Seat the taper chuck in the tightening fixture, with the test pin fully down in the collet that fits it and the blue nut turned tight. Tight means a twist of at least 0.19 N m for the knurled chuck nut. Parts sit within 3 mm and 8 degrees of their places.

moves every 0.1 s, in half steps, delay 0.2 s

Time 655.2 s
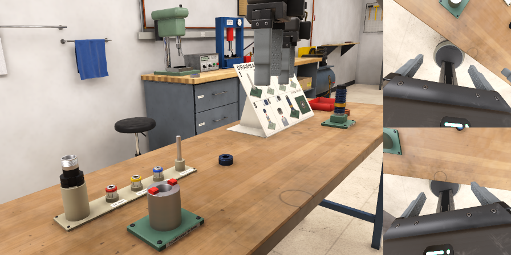C516 R553525422500600500539500592110e596428464 L528516366500600500539500592110e515440304

hold
B501500495
B503500482
B505500464
R500500504 L500500504 B508500448
R502500506 B510499438
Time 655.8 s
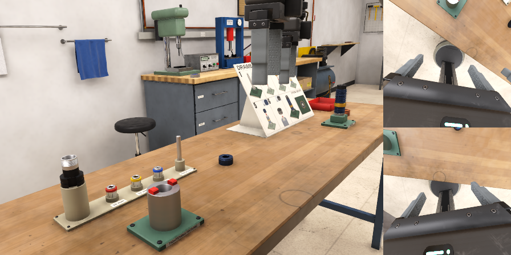C516 R554524424500600500542500591110e598428464 L528516368500600500542500591110e514440306

L502500506 B510499433
B510499434
R502500498 B509499441
B507500453
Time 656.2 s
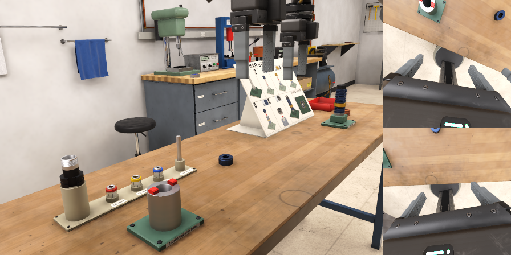C516 R566525440500600500560500580110e618428470 L529516392500600500560500580110e501440335

L498500496 B505500468
B503500485
R498498496
L498500496
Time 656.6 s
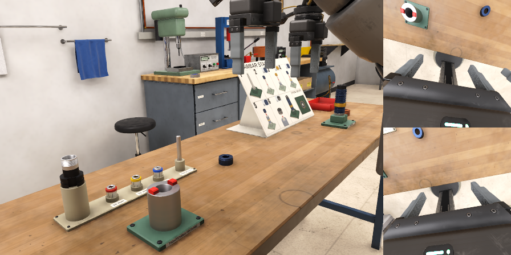C516 R573525447500600500568500573110e628428472 L531516402500600500568500573110e497440349

R498500498
hold
hold
hold
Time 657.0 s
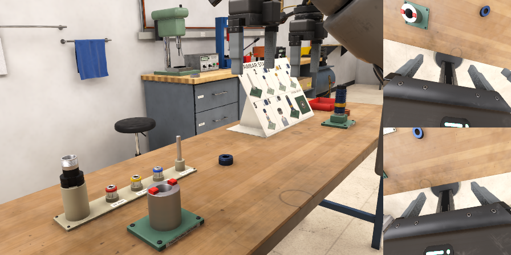C516 R572525446500600500568500573110e627428471 L530516402500600500568500574110e497440348

hold
hold
R512500486 L488502498500486500500e502494490
R524500474 L472506498500470500500e504490478
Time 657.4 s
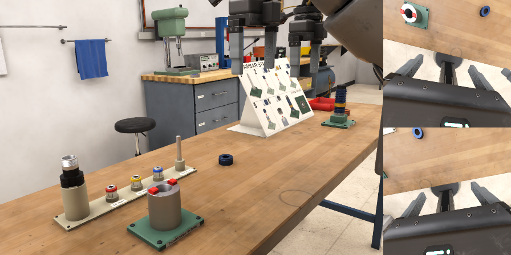C516 R572525446500600500568500573110e627428471 L530516402500600500568500574110e497440348

R532500466 L448510495500460500500e504488466
R530500468 L430512493500458500491e494496466
R520498480 L418516491500458500500e482510468
L414518491500460500483e480514474
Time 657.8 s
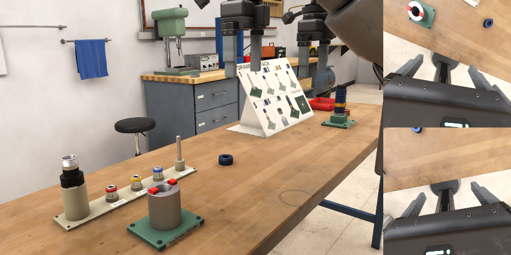C516 R577525442500600500568500573110e629428471 L523518401500600500552500586110e497438345

L412520493500458500500e480516476
L416516495500458502491e482514480
L420518493500458502500e490508484
R500500498 L422516491500460502490e494504486
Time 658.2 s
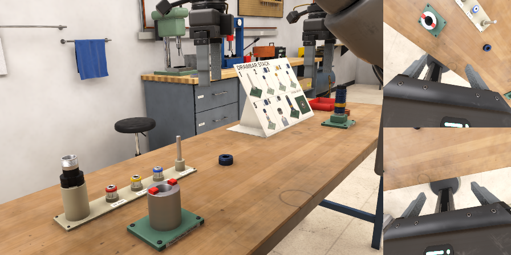C516 R578525440500600500568500573110e630427470 L504522400501600500522500598084e493442338

L420516493500458502500e490510490
L420518493500458500492e482518494
R500500500 L422520493500458500500
L422520493500458500493
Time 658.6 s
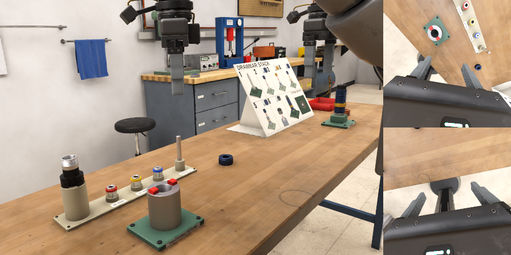C516 R578525440500600500568500573110e630427470 L491525398500600500497500600068e491443336

L424518493500458502500
L422518493500460502496
L422520493500460502500
L422522493500458502500
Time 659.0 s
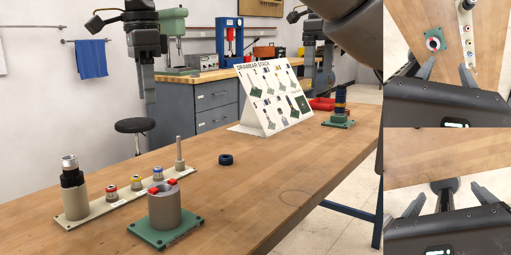C516 R578525440500600500568500573110e630427470 L475529397501600500468500595055e487447336

L420524493500458502500
L418526493500458500500
L420528493500458500500
L418530493500458502500
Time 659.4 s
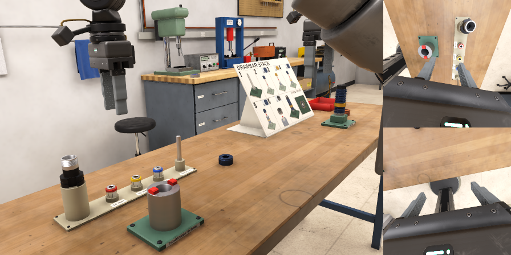C516 R578525440500600500568500573110e630427470 L459533396500600500443500582055e484453338

L418536493500458502500
L420540495500460502500
L434548495500462500500
L454550496500466502500
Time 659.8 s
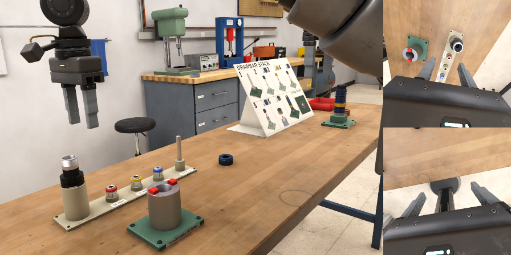C516 R578525440500600500568500573110e630427470 L441541394501600500420501560055e480462346

L476544498500478502500
L492530500
L500514500
hold
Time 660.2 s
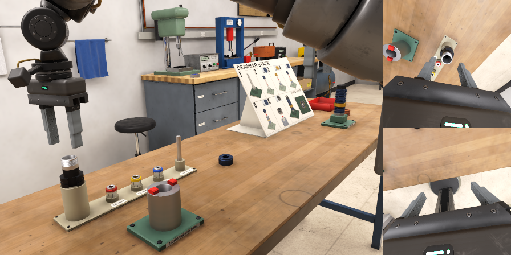C516 R578525440500600500568500573110e630427470 L435549394500600500411500546055e477468348

hold
hold
L502510502
L504524504
L504544504
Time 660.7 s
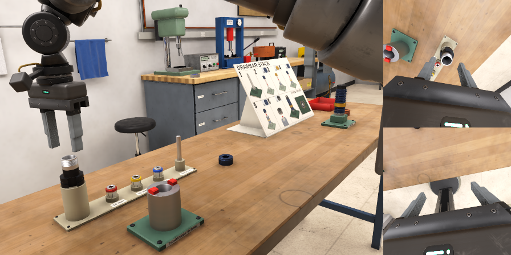C516 R578525440500600500568500573110e630427470 L435550394500600500411500546055e477469348

L502552504
L500550500
L500536500
L500520500
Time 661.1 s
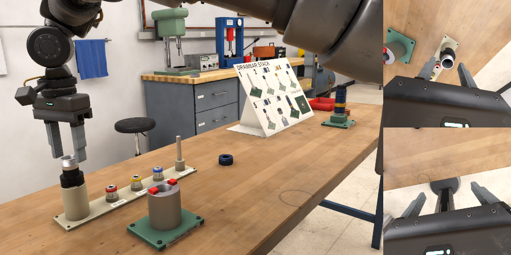C516 R578525440500600500568500573110e630427470 L436557394500600500411500546055e475473348

hold
hold
L502498500500500500464
hold
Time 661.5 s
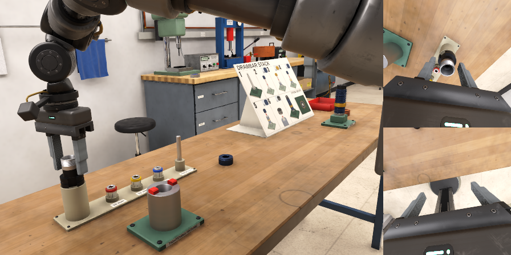C516 R578525440500600500568500573110e630427470 L435562394500600500411500546055e474476348

hold
L500500500
hold
hold
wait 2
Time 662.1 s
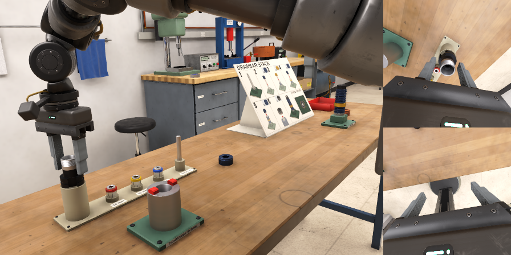C516 R578525440500600500568500573110e630427470 L435562394500600500411500546038e474476348

L500496500500502500490
L500480500502514500490
L500456500502528500500
L500420500500538500500
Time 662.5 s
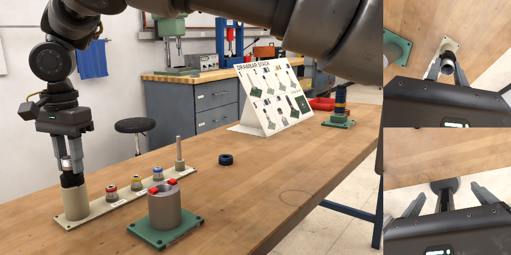C516 R578525440500600500568500573110e630427470 L435562394500600500411500546032e474476348

L504392500500542500500
L512390498500542500500
L526404496500542502500
L552428487500542500500
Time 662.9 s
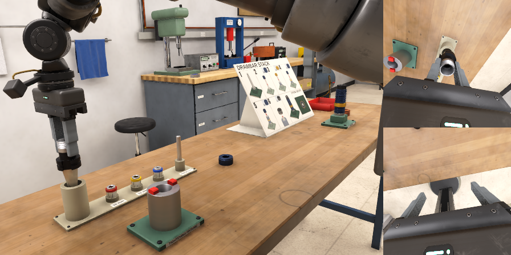C516 R578525440500600500568500573110e630427470 L435547394501600500427500568032e479464349

L574442481500544500500
L592458475500544500500
L600468475500542500500
L606478475500542500500
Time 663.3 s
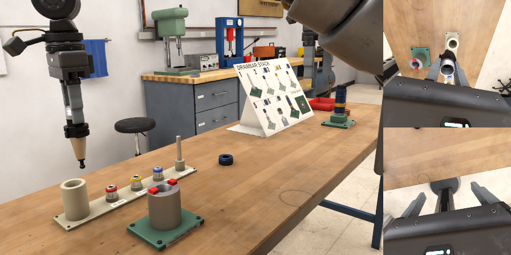C516 R578525440500600500568500573110e630427470 L446533392500600500450500587032e483453339

L608486475500542498500
L612498475500542498500
L610506475500542498500
L590520479500540500500
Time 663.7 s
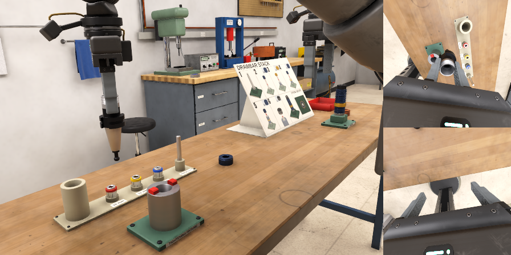C516 R578525440500600500568500573110e630427470 L467530387500600500477500597032e485449326

L564528485500534500500
L536532492500522498500
L514524498
L502516500
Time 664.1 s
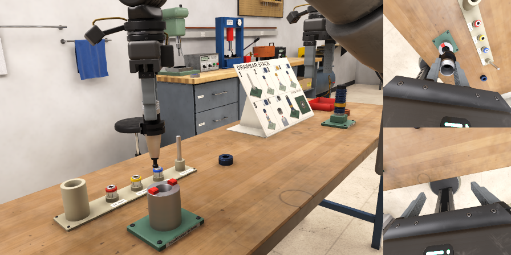C516 R578525440500600500568500573110e630427470 L482534383499600500500500600032e485449322

L500510500
hold
hold
hold
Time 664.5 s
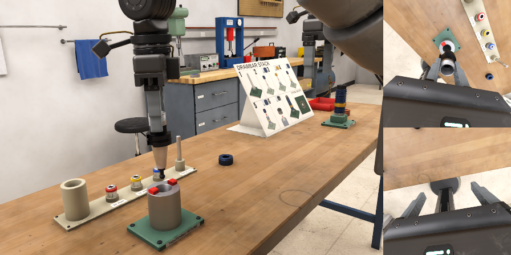C516 R578525440500600500568500573110e630427470 L483539382501600500504500600032e483452322

hold
hold
L502494500
hold
hold
L502496500
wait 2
L502510500
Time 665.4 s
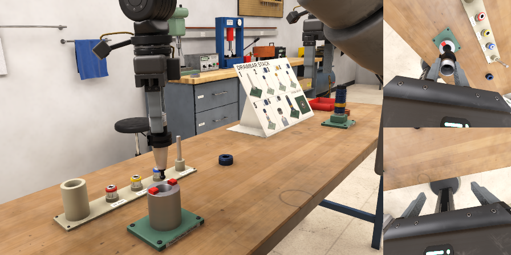C516 R578525440500600500568500573110e630427470 L483539382501600500504500600032e483452322

L502528500500500502500
L500552498
L500566500
L500568500e468556512
L502562500e472552510
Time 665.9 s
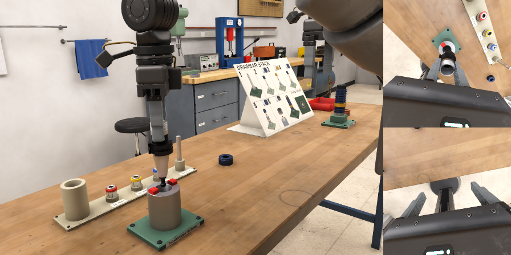C516 R578525440500600500568500573110e630427470 L483544383500600500504500600032e481455323

L502546498e482536508
L502530498500498500500
L502518500
L502514500
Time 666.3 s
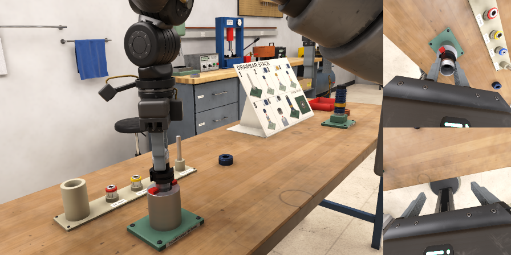C516 R578525440500600500568500573110e630427470 L483557382500600500504500600032e476464326

hold
L500500500
hold
hold
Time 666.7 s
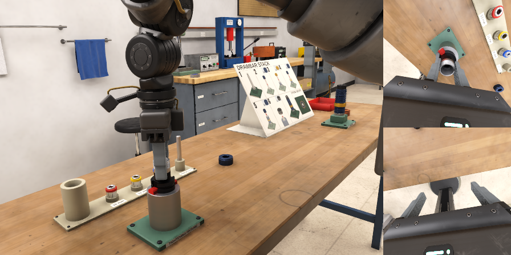C516 R578525440500600500568500573110e630427470 L483561382500600500503500600032e475466327

L500500500500500500515
hold
hold
hold
L500490500500498500500
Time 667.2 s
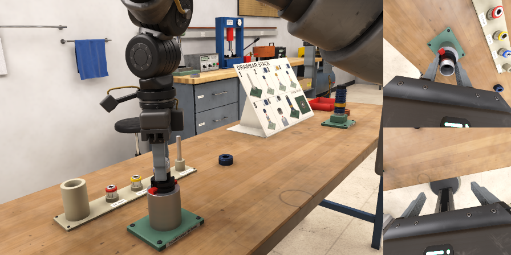C516 R578525440500600500568500573110e630427470 L483561382500600500503500600046e475466327

L500472500500494500500
L500452502500490500500
L498438506500486500500
L488446526500486500500
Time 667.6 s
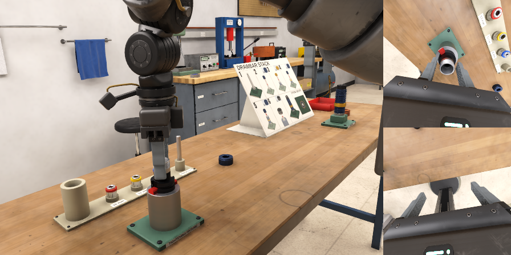C516 R578525440500600500568500573110e630427470 L483559382500600500502500600047e476465326

L473470554500486500500
L457498580500486500500e507496578
L449520595500484500500
L449536599500484500500
